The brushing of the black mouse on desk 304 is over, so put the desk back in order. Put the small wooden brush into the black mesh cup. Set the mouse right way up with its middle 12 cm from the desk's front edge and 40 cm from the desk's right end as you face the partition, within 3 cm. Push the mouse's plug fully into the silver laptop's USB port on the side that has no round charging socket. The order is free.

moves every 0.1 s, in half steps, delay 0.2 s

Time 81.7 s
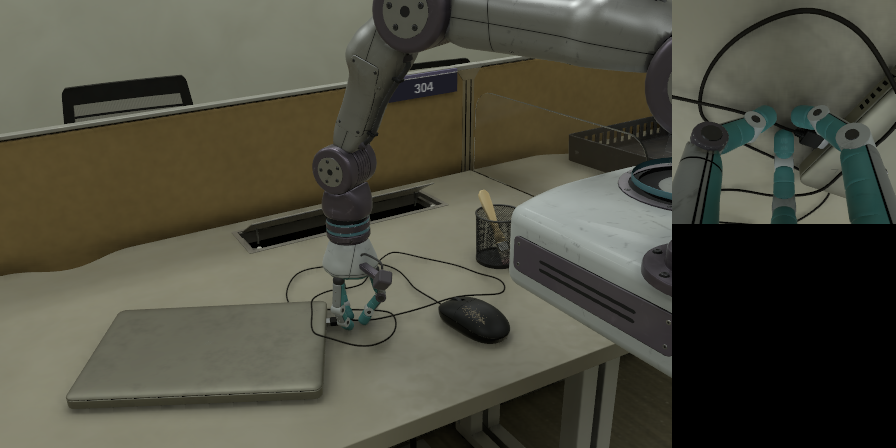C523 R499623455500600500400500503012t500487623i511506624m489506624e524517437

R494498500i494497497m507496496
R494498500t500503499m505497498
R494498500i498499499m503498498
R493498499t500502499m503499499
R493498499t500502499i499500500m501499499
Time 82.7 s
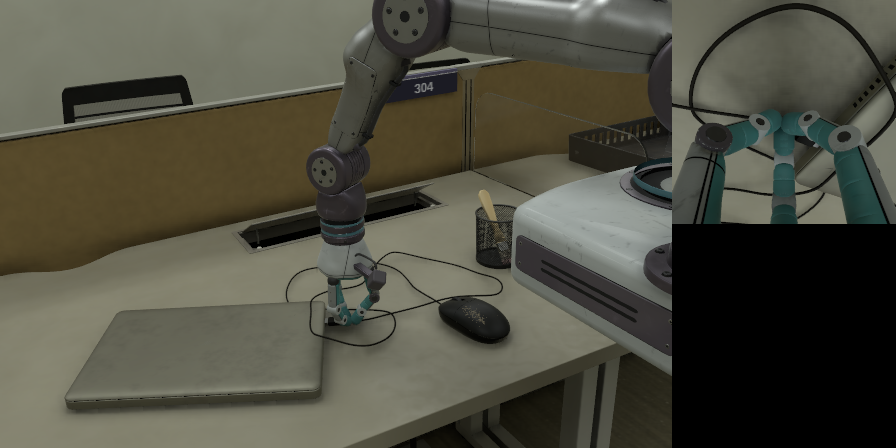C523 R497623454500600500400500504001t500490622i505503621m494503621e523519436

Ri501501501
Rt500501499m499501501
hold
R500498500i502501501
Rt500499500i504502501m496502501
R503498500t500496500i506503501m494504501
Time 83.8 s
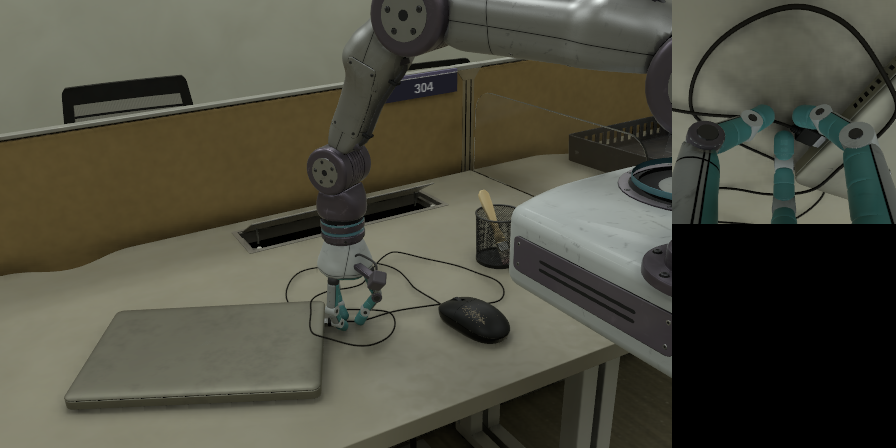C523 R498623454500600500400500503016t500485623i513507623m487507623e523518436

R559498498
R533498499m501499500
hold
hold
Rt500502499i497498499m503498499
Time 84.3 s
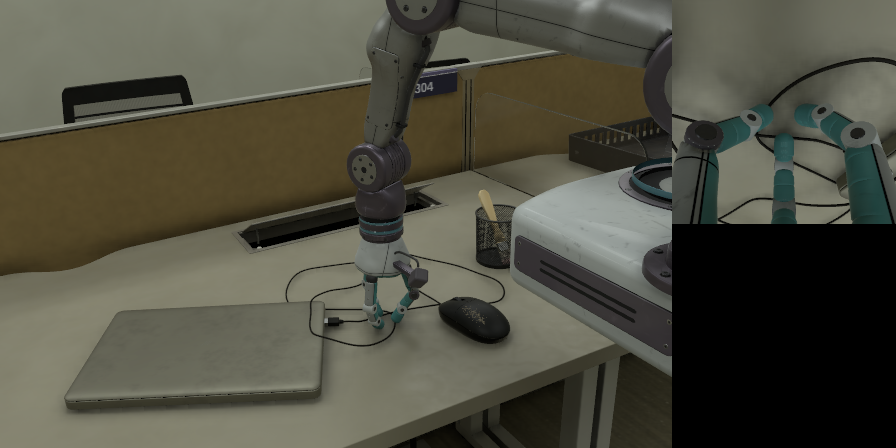C523 R510623454500600500400500502018t500484623i514508623m486508623e527513440

Rt500507497i490494495m509495495
Rt500502499i497498498m503498498
Rt500507497i491495495m509495495
Rt500500502i502501503m499501503
Rt500502499i498499499m502499499
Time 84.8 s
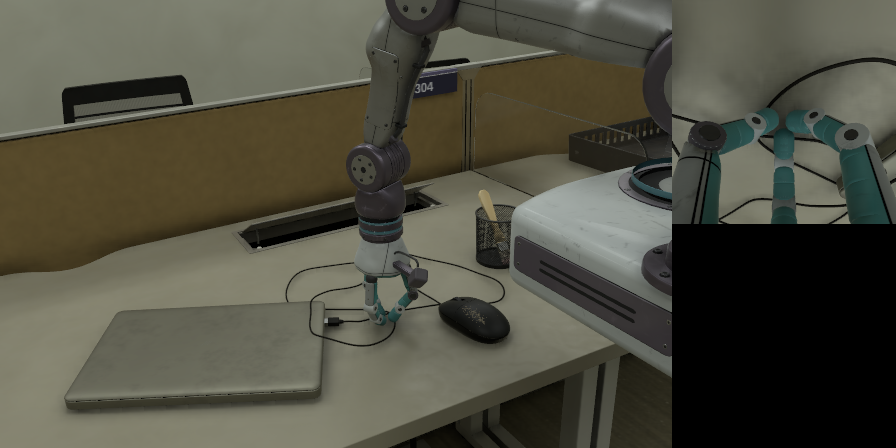C523 R510623454500600500400500503007t500488621i508505620m492505621e527513440

Rt500498502i504502503m497502503
Rt500503499i496498498m504498498
Rt500499502i503502502m497501502
Rt500502499i497498498m503498498
Rt500498501i503502502m497501502
Rt500499501
Rm497502502
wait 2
R501494498t500496500i503502500m496502500
R502488501
R503488508t500497500
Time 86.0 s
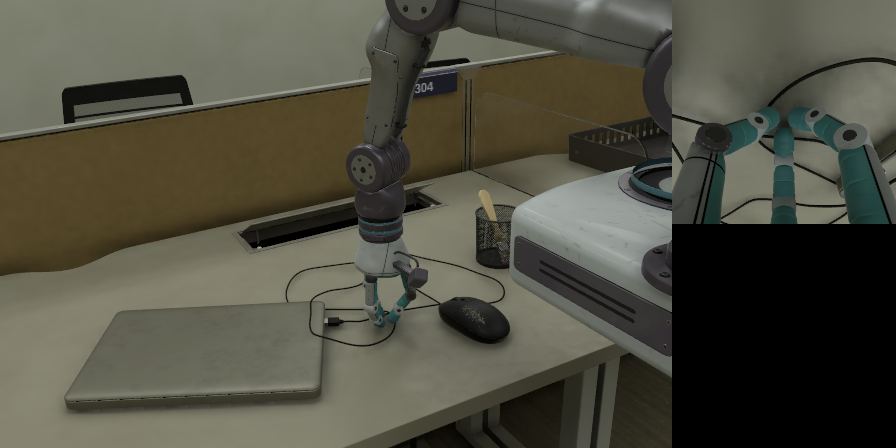C523 R510623454500600500400500503008t500489623i509505623m491505623e527513440

R504492517
R502498520
R501502517
R502506510
R502508504
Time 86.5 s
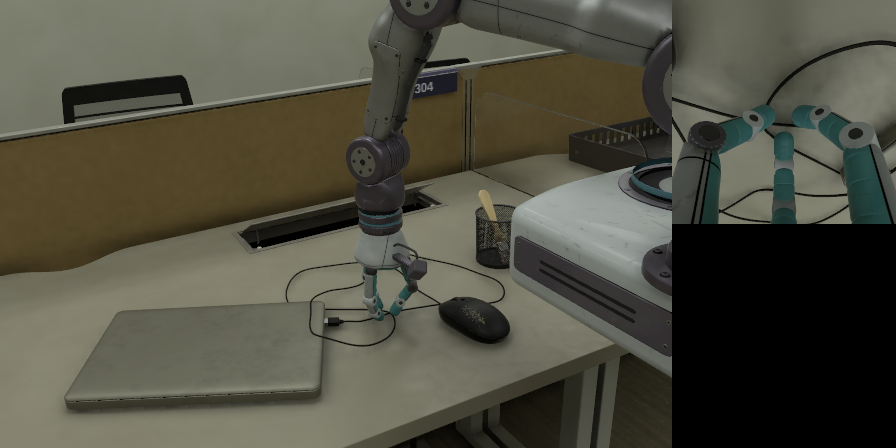C523 R510621457500600500400500503015t500485623i512507623m487507623e528512441

R503508500
R503508497
R501504493
R500500487t500503500i497499500m503498500
R502500483t500505498i495497498m505497498
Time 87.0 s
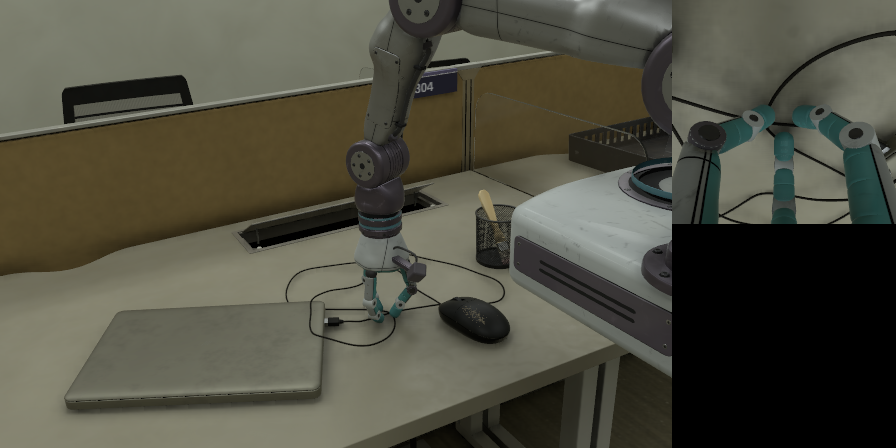C523 R510624458500600500400500503015t500485623i512507623m487507623e528515442

R503500481t500503500i498499500m503498500
R502498486t500504498i495497497m505497497
R502498491t500507497i491495495m509495495
R503498497t500509496i489494494m511494494
R501496498t500506497i493496496m507496496
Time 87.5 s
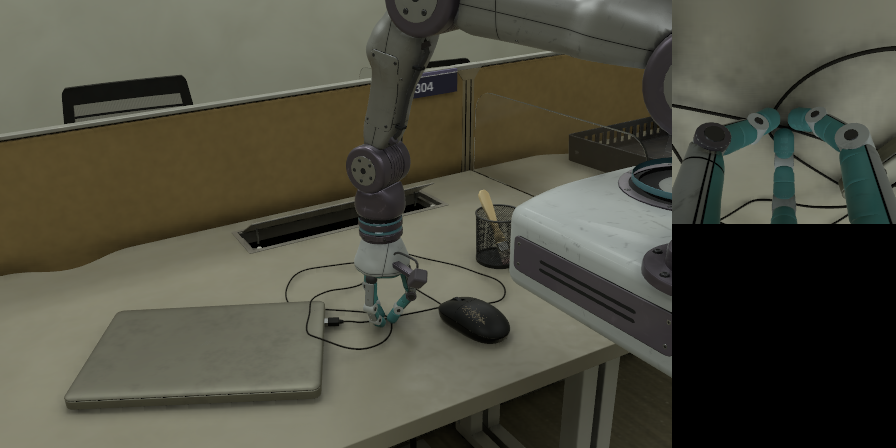C523 R510624455500600500400500502007t500490622i509505622m491505622e527514440

Rt500495502i505503503m495503503
Rm495503503
R503500500t500496502
hold
hold
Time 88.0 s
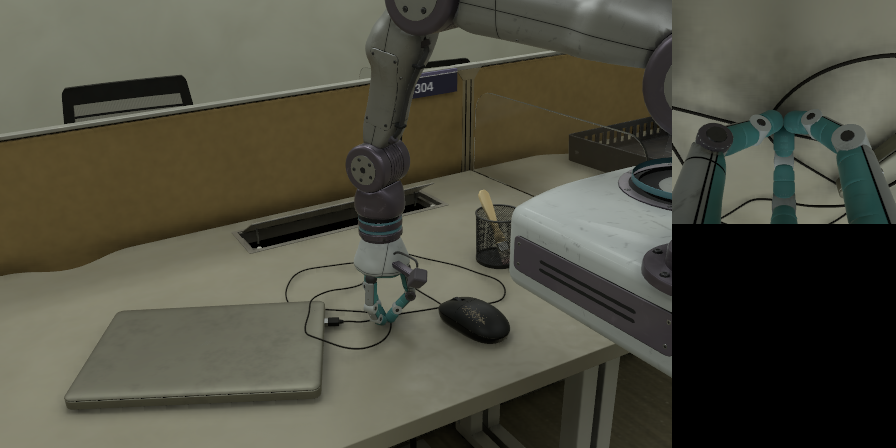C523 R510623454500600500400500503004t500491622i507504621m492504622e527513440

R498482499500510500500t500487501i511507501m489507501
R496464499500518500500t500475500i522512500m479512500
R494454500502524501500t500468500i530518500m470518500
R496458499502526501500t500462500i535520500m465520500
R496468499500532500500t500474500
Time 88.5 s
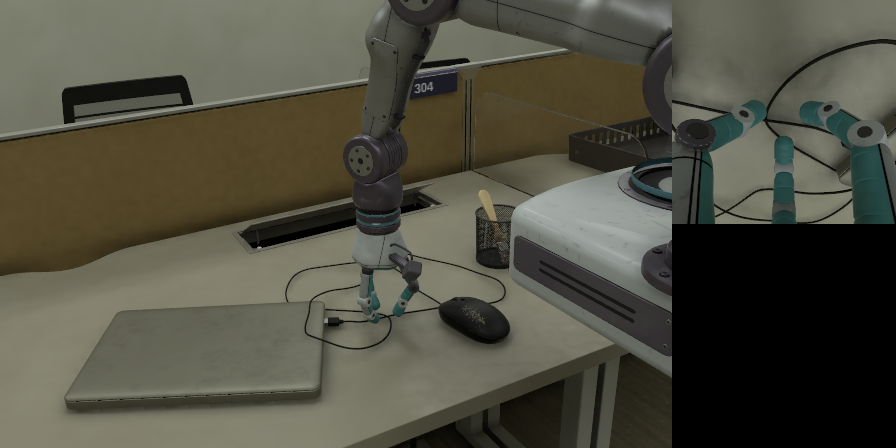C523 R509619454500600500401500510037t500473624i521512623m479512623e528511439

R494480500500538500500t500483499
R494490500500546503500
R493496499502554504500
R493498499502562504500
R493498499500568503500
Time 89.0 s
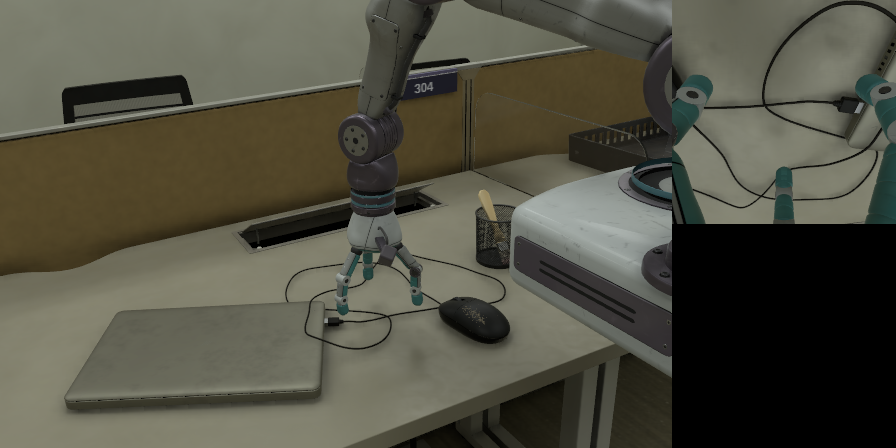C523 R507613455499600501409499542105t500441623i551530623m449530624e529505438

R492498501499570504500
R490498499500570506500
R490498499500572506500
R493498499500572506500
R493498499498572506500
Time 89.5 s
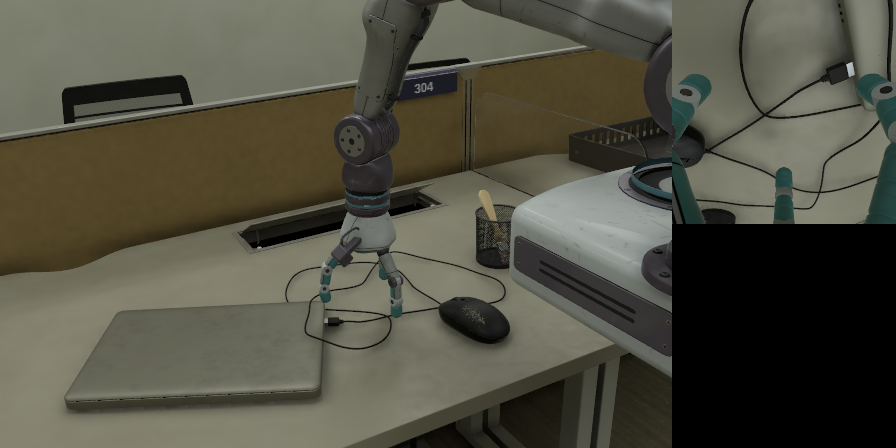C523 R504613454497600503448496585106t500440623i552530623m448530623e528505437

R493498499498572506500
R492498501498572506500
R492500501499572507500
R491498498498570509500
R491498498496570507500
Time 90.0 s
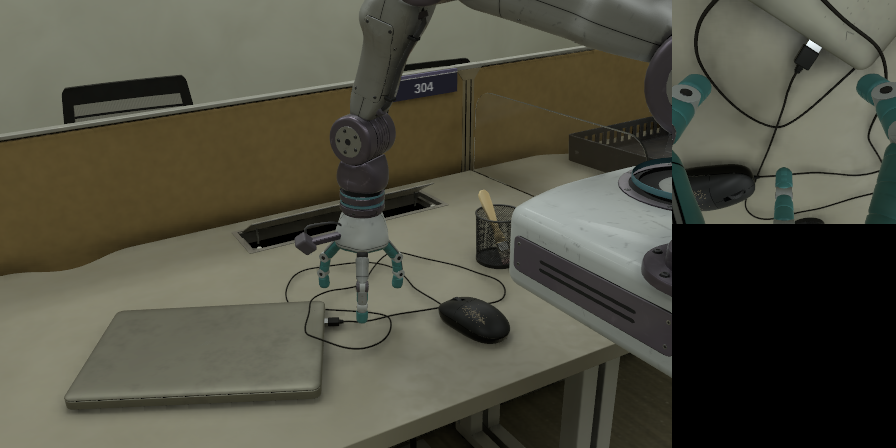C523 R501613455494600505515496599106t500440623i552530623m448530623e527506436

R493498499496572507500
R492500501496572507500
R492498501496572507500
R492498501495570509500
R493498499495570509500
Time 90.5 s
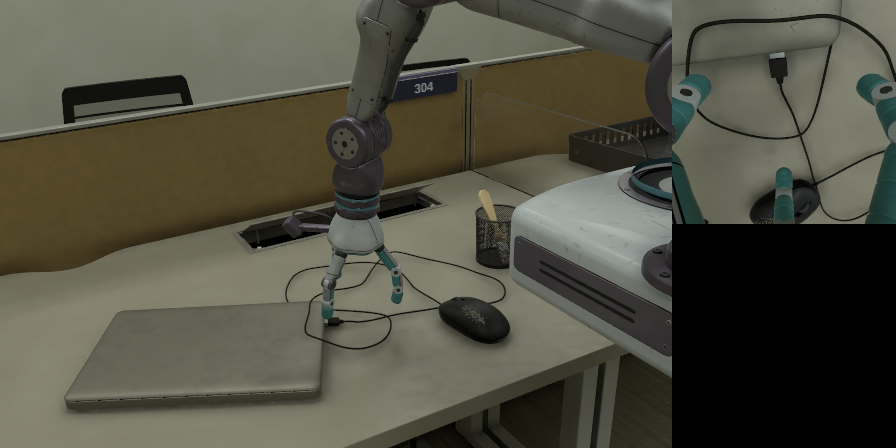C523 R499613455492599506570501572106t500440623i552530623m448530623e526506435

R493498499495568509500
R493498499495562509500
R494498500496554507500
R497502500496544505500
R497506500496534505500
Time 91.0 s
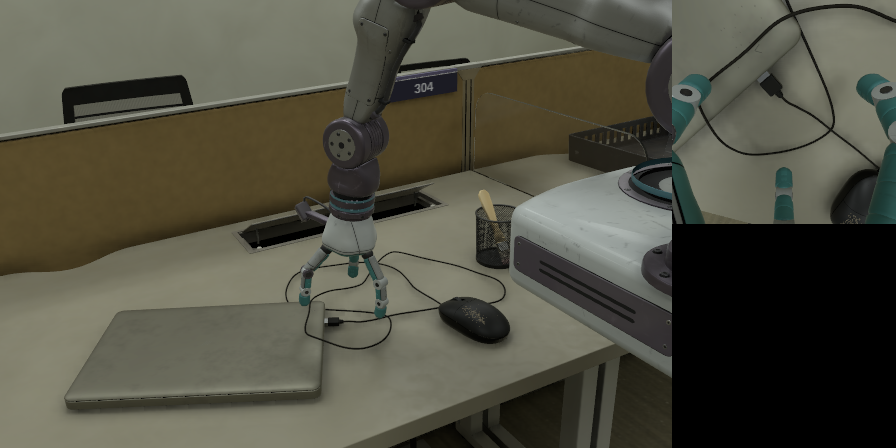C523 R496613454489599508597509524106t500440623i552530623m448530623e526506434

R497514500497524503500
R500522500497518503500
R503526500499514502500
R503526500499510502500
R503516500
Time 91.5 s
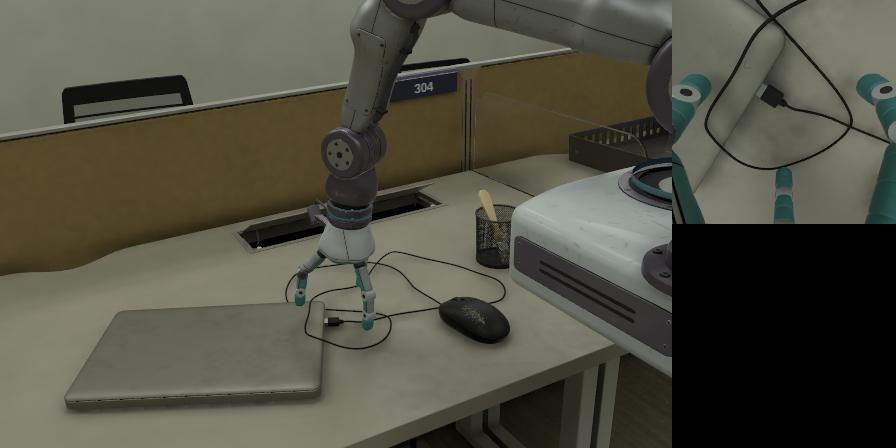C523 R495617455488599508599511502106t500440623i552530623m448530623e524510435

hold
hold
R502502501
R497506503
R499510502
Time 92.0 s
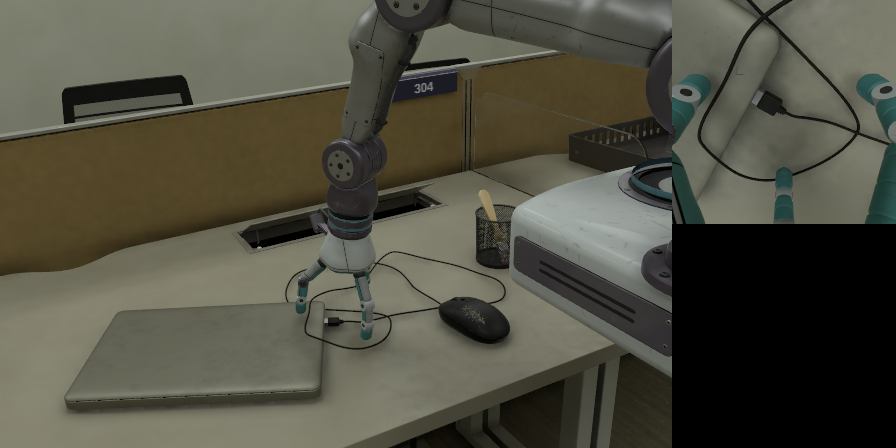C523 R495619454488599508599512500106t500440623i552530623m448530623e524512435

R502508501
R503508500
R503508500
R503506500
hold
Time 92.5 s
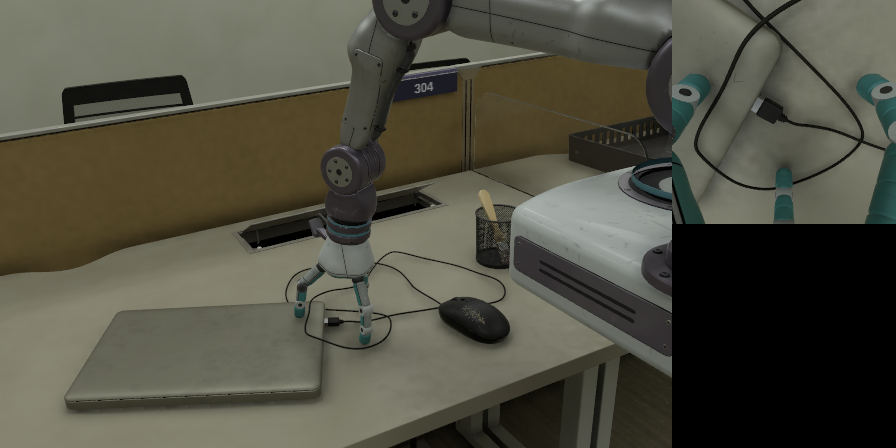C523 R495621455488599508599512500106t500440623i552530623m448530623e523514435

Rt500501501
R503506503498500499500
Rt500502501
Rt500512501i490494500m510494500
Rt500505501i496497501m504498501
Rt500509501i491495501m509495501
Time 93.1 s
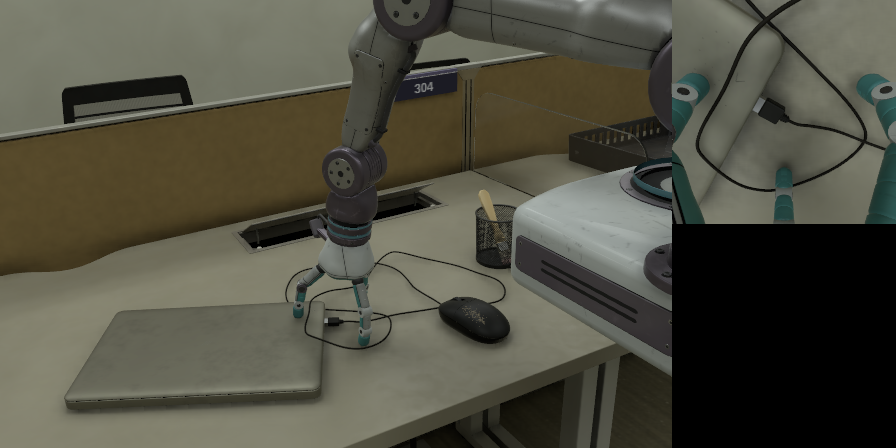C523 R495622455487599509599513499107t500439623i552530623m448530623e523514435

Rt500514501i489494501m511494501
R509506502
Rt500515501i491495500m509495500
R510506503t500517501i492495499m508496499
Rt500518500i492495498m508496498
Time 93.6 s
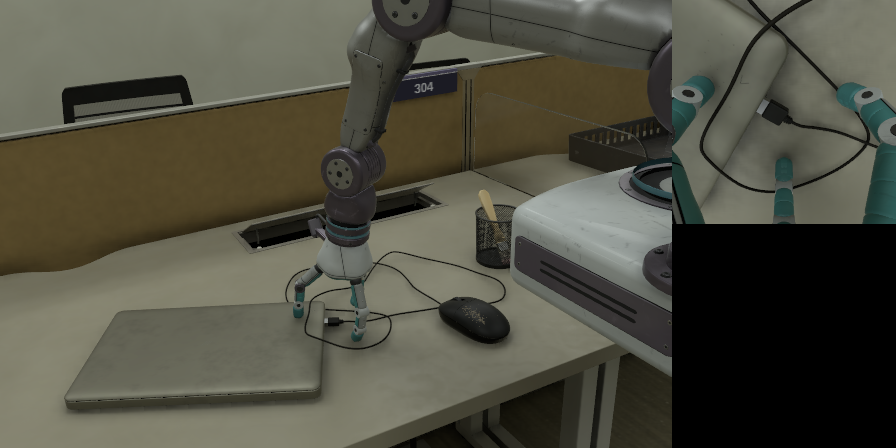C523 R494621455487599509599514499084t500443623i539522625m461522625e523514435

Rt500508500i508504499m493504499
Rt500506500
Rt500505500
Rt500506500
Rt500508501
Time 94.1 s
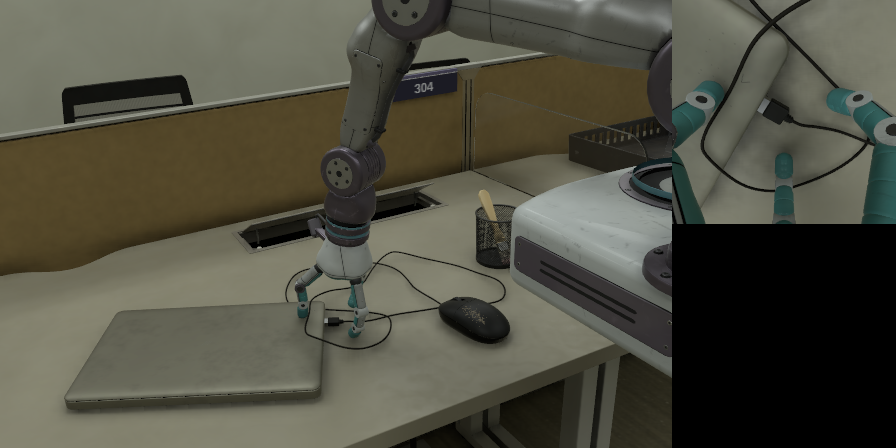C523 R494621454487599509599513499078t500448623i537521624m463521624e523514435

hold
R509508505498500499500t500509501
R509510505t500510501
hold
Rt500513501i496498500m504498500
Rt500509501
